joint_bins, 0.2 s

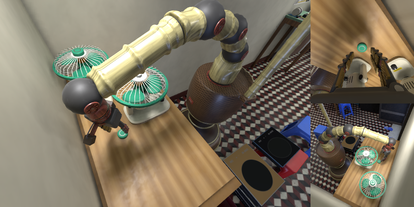R joints -22 48 12 46 -8 87 145, 726 238 101, -16 -21 -97, 84 -54 -2, 59. Torso joints 110. Camera 690 545 614, -23 -59 -78, -95 30 5

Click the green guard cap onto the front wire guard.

129 128 130 130 128 125 136 114 128
